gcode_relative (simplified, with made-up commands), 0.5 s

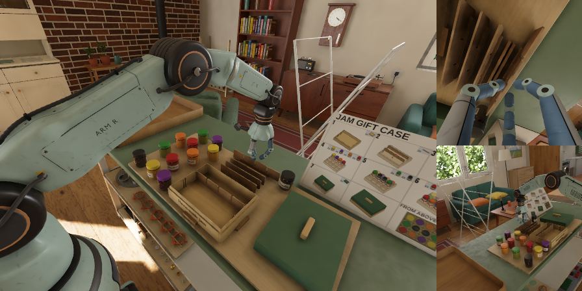R 640 -65 77, -1 0 -100, 100 -1 -1, 19, tips 0 -18 146, 15 9 146, -15 9 147. Base. Camera 60 -373 533, 62 56 -55, 68 -73 4

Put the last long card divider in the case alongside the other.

G91 G1 X0.4 Y-0.3 Z-25.2 A0.0 B0.1 C0.5 S19.9
